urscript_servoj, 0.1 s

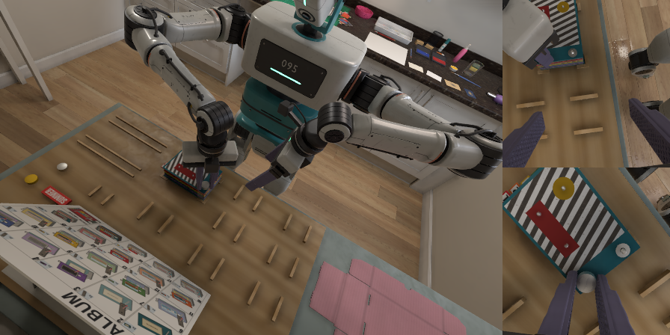R joints 97 18 -98 92 97 -84 31, 458 -42 72, 0 0 -100, -66 75 0, 24. L joints 114 45 -102 118 -65 68 -21, 382 82 163, 0 -34 -94, -100 0 1, 109. Torso joints 360. Camera 793 135 684, -61 -12 -78, -47 86 23
servoj([1.6993, 0.3205, -1.7136, 1.5988, 1.6898, -1.4665, 0.5421]) # right
rq_move(207) # right
servoj([1.9895, 0.7867, -1.7790, 2.0546, -1.1396, 1.1910, -0.3652]) # left
rq_move(38) # left
set_torso([0.360])

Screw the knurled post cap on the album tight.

servoj([1.7109, 0.3182, -1.7307, 1.5982, 1.7012, -1.4532, 1.0289]) # right
rq_move(255) # right
servoj([1.9889, 0.7870, -1.7795, 2.0551, -1.1409, 1.1898, -0.3652]) # left
